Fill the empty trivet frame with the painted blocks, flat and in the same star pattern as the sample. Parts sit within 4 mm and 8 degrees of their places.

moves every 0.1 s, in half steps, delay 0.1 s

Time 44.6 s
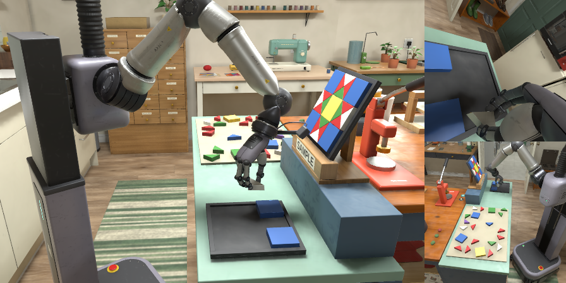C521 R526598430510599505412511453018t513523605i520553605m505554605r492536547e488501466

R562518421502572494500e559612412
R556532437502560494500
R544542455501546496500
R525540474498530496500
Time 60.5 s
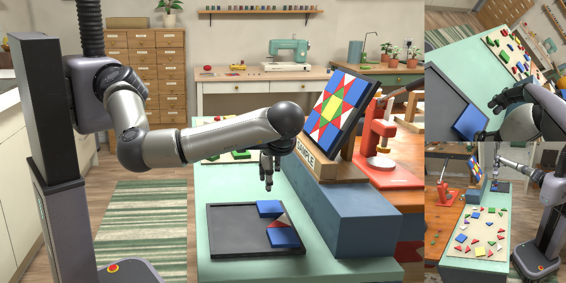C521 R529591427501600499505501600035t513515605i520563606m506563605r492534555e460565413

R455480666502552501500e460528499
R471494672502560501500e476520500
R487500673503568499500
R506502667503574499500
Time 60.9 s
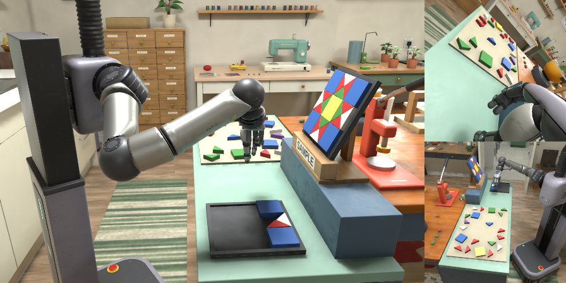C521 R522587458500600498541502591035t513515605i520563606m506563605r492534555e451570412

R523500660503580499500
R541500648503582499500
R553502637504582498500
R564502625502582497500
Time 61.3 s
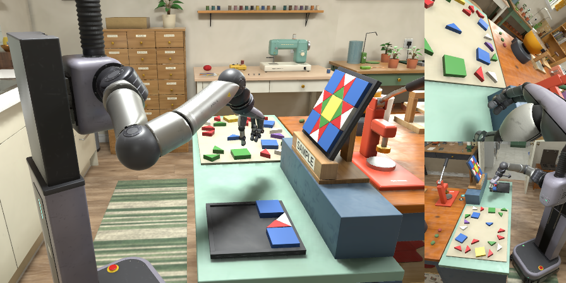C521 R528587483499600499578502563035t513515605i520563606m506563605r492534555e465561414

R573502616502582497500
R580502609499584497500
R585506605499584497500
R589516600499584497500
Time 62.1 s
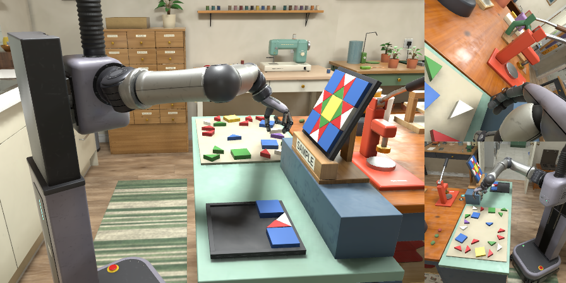C521 R553592514499600500598501479035t513515605i520563606m506563605r492534555e501538448

R535538534499532497500
R519522518
R506510509501508498500
hold
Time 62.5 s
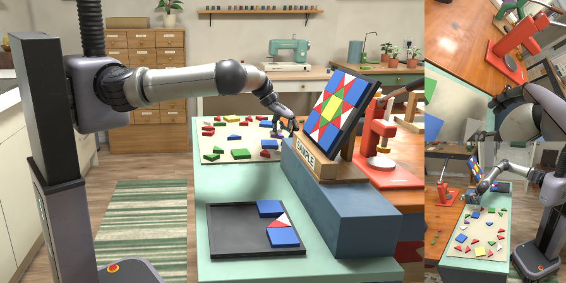C521 R560598519500600500592500461035t513515605i520563606m506563605r492534555e506538463

hold
R499500502
hold
B500504500
B501515500
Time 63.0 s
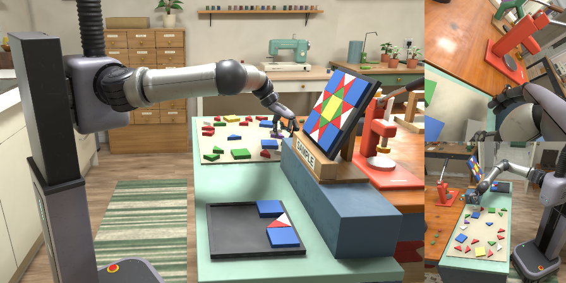C521 R560598520500600500592500460035t513515605i520563606m506563605r492534555e506538464

B503530500
B504543499
B505552499
B505556499
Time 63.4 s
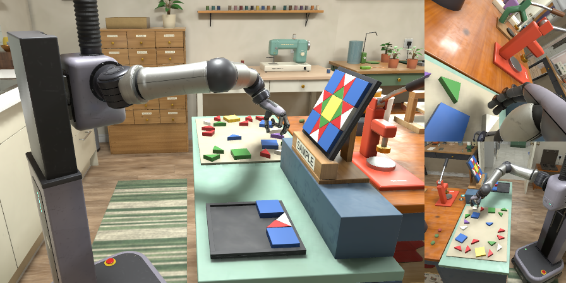C521 R552598532500600500592500460035t513515605i520563606m506563605r492534555e500538473

B505554499
B504547501
B504538502
B504521500
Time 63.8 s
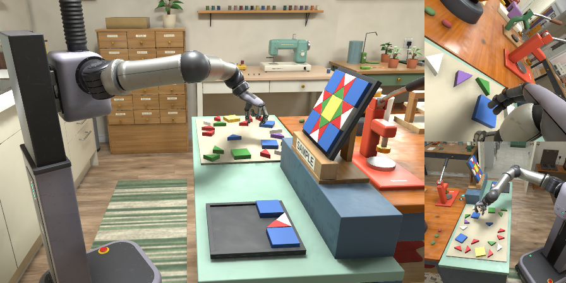C521 R538596551501600500592499460035t513515605i520563606m506563605r492534555e489539492

hold
hold
R506504499500500500500
hold
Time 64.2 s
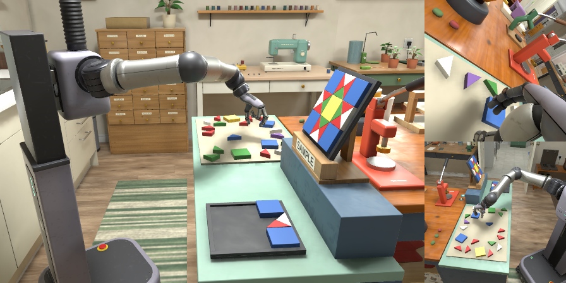C521 R540598552500600501592500460035t513515605i520563606m506563605r492534555e487540498

R499500512
hold
hold
hold
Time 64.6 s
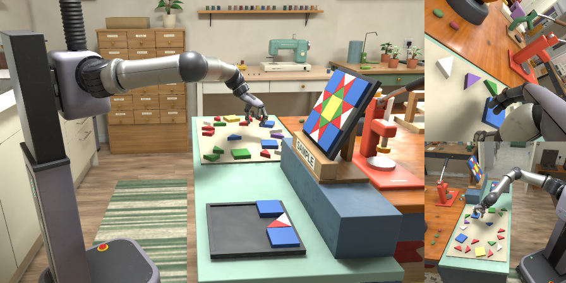C521 R539598553500600500592500460035t513515605i520563606m506563605r492534555e487540498

hold
hold
R490504508500506500500
R475502512500512500500
R449502521500524500500
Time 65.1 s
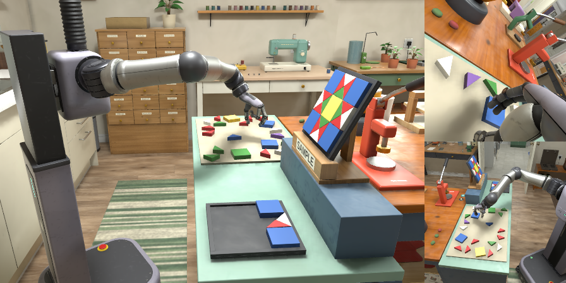C521 R538598553500600500591500459035t513515605i520563606m506563605r492534555e487540498

R423502530500536500500
R393504538500552500500
R372506545499562502500
R363516546499564502500e500474556
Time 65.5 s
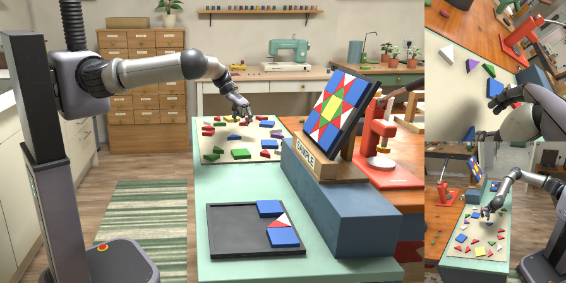C521 R521598559501600501576500435035t513515605i520563606m506563605r492534555e488538505

R369528545497562501500e495464567
R390542536497554501500e492462565
R415552528497544501500e490470556
R446548518499528502500e493482531
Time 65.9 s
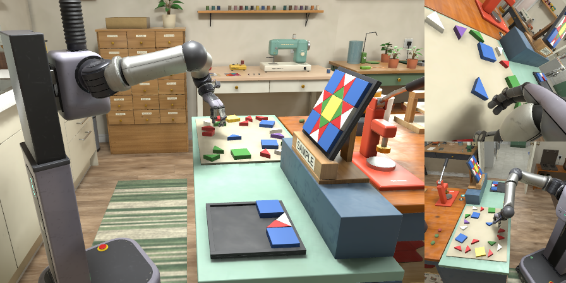C521 R503602565501600500554500416035t513515605i520563606m506563605r492534555e487534516

R470536511499516502500
R490522508
hold
hold
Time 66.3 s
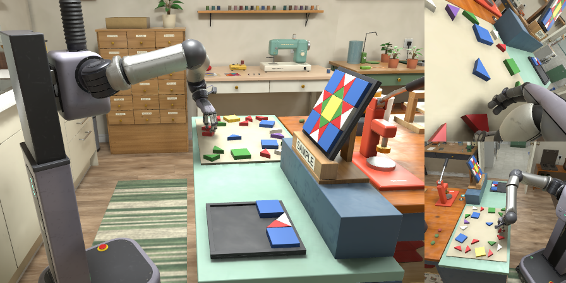C521 R497608566501600500545500411035t513515605i520563606m506563605r492534555e486534523

hold
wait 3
R505504503
hold
hold
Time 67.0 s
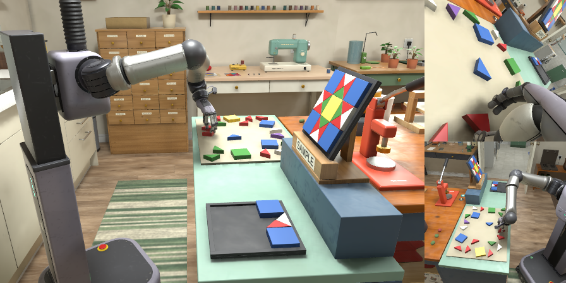C521 R497608566500600500545500411035t513515605i520563606m506563605r492534555e486534523

hold
R502516504t500504500i500496500m500496500
R501528503t500506500i500494500m500495500
R499526504i500494500m500495500
Rt500505500i500494500m500495500
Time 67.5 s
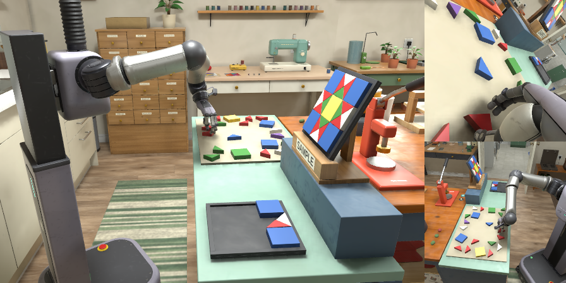C521 R497610566500600500545500411029t513518605i520560606m506560605r492534555e486535524

Rt500505500i500494500m500495500
Rt500505500i500494500m500495500
Rt500502499i500498499m500499499
Rt500506498i500497499m500498499r500500499
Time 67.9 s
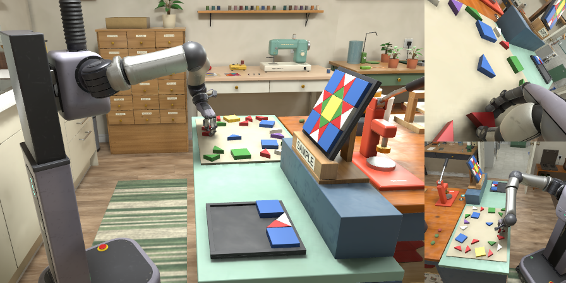C521 R497611566500600500545500411020t513522605i520554606m506555606r492534555e486535524

Rt501511497i499496498m499496498r500500498
Rt501513496i499495498m499495498r500500497
Rt501511497
Rt501511497i499494498m500494498r500500498
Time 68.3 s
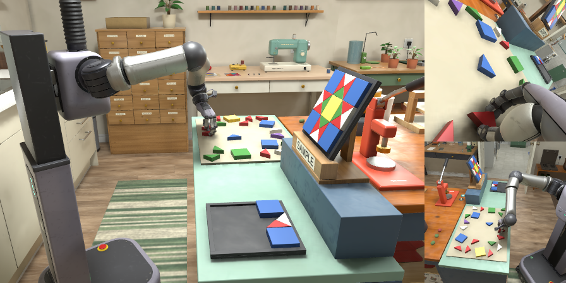C521 R497611566500600500545500411018t513524604i520554605m505555605r492534553e486536524

R502498504r500500498
R502488504r500500498
R505472496
R511456488r500500498e494454459
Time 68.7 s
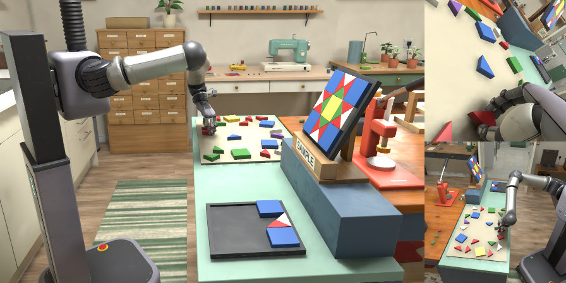C521 R497610566500600500545500411018t513524604i520554605m505555605r492534551e486535524

R524448468500502500500e492446441
R538450446500504500500
R553460417500508500500r500501498
R567478393500510500500
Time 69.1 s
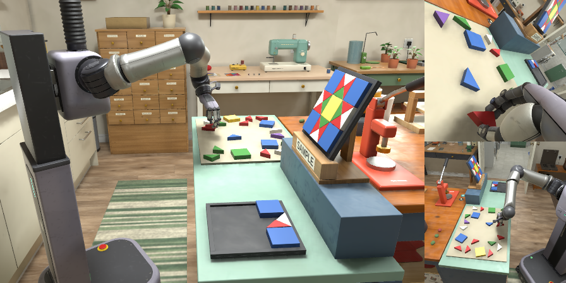C521 R501601559500600500544500410018t513524604i520554605m505555605r492534549e485529518

R574492376499512502500e487500362
R578500367499512502500e480514360
R576502363497512501500r500501499e472520359
R573502360498512499500e464526366
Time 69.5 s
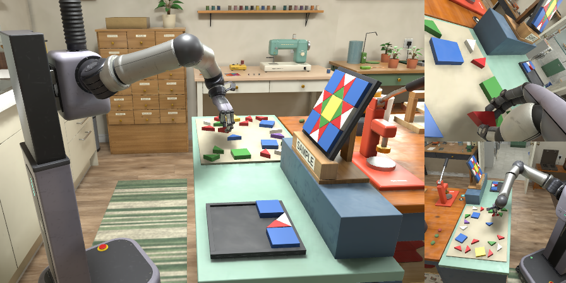C521 R514599538500600501538501407018t513524604i520554605m505555605r492535547e484528500

R568502357498512499500
R562504355498512499500
R557504352498512499500
R552504351498512499500
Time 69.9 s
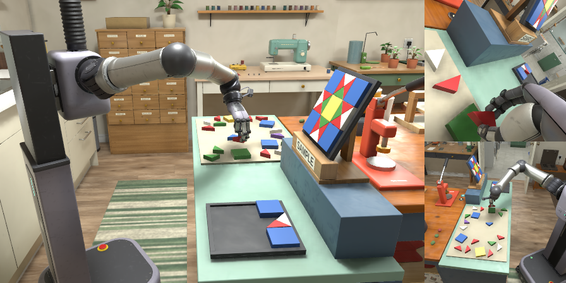C521 R526599509500600501531500405018t513524604i520554605m505555605r492536547e478534477

R546504349497512501500
R539504349497512501500
R533504348497512501500
R526506347498512499500
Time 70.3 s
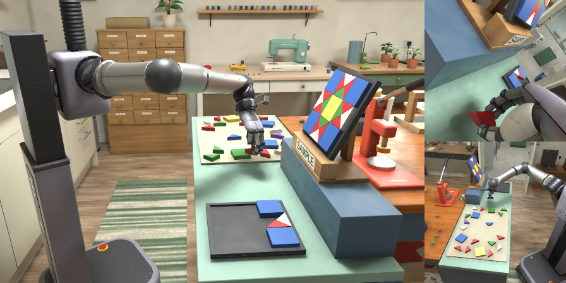C521 R532599486500600501525500403018t513524604i520554605m505555605r492536547e472540467

R520506346497512501500e433606439
R515506345497512501500e435596453
R510504342497512501500e445576464
R504502340498512499500
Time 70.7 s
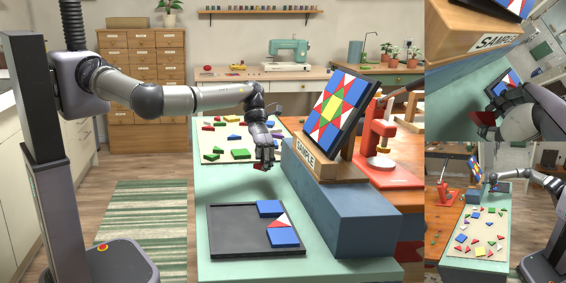C521 R535599456500600501517501401018t513524604i520554605m505555605r492536547e461556456

R502504343498512499500
R499510351497512501500
R498522370497510501500
R500534395498508499500
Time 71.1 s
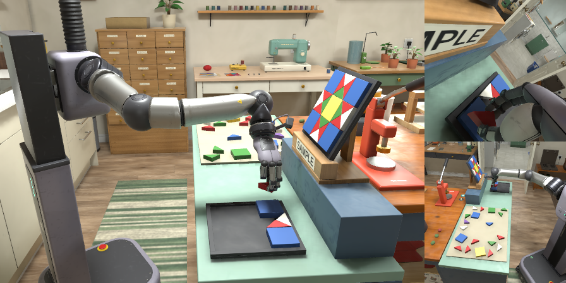C521 R535600432500600501511501401018t513524604i520554605m505555605r492536547e458559455

R501538428498506499500t500510497i499493498r500501500
R504532459
R507522483
hold
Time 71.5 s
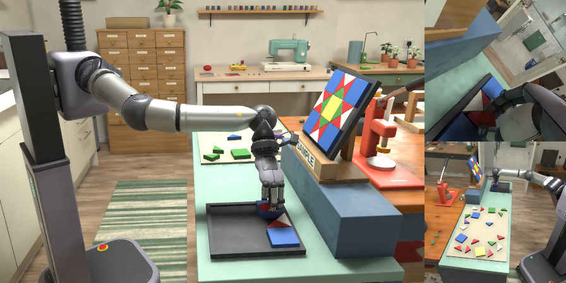C521 R534606420500600500508500400018t512524604i520553605m505554605r492536546e458559455

hold
hold
R505502503
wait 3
R508506503500502500500
R509508501
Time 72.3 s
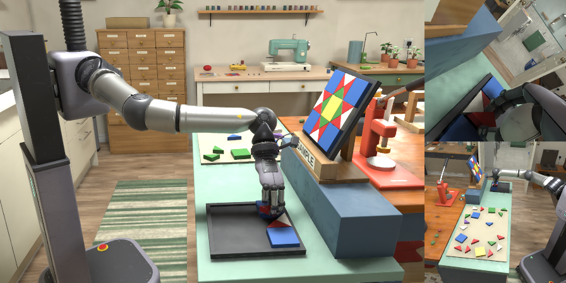C521 R534606419500600500508500400018t512523604i520553605m505554605r492537547e458559455

R509510501
R509514501
R509514504
R513510506
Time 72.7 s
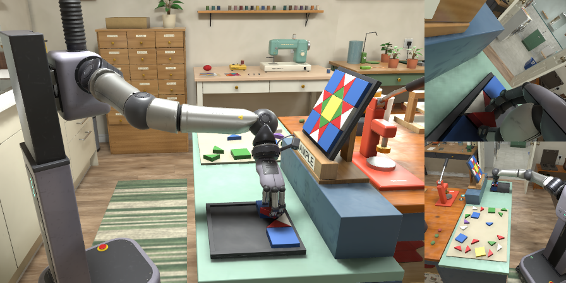C521 R534608419500600500507500400018t512523604i520553605m505554605r492537547e459558455

R513506506
hold
hold
hold
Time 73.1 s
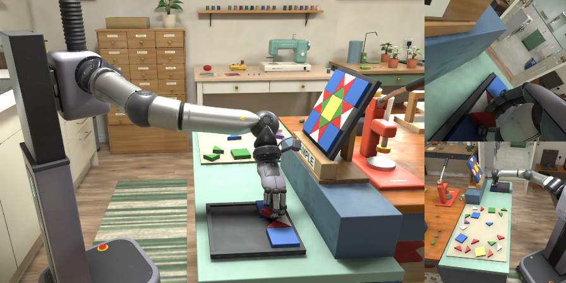C521 R535609419500600500507500400018t512523604i520553605m505554605r492537547e460557456

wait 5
R506502502t501506499i499497499m500497499
Rt499500500i500499500m500499500
Rt500498500i500502500m500502500
R508502503t500498500i500503500m500503500
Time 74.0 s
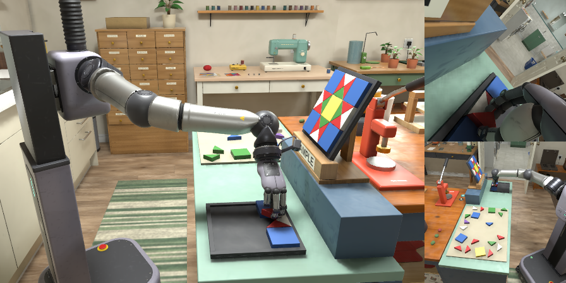C521 R535609419500600500507500400020t512522604i520553605m505555605r492537547e460557456

Rt500497500i500504500m500504500
Rt500494500i500507500m500507500r500499502
Rt501495500i500507500r500499504
Rr500499505
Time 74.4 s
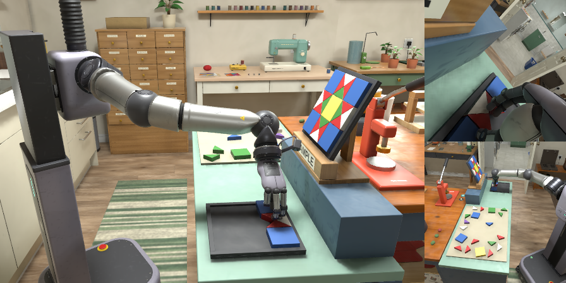C521 R535608419500600500507500400030t512518604i520559605m505561605r492536548e460557456

Rr500499505
Rr500499504
Rr500499504
hold
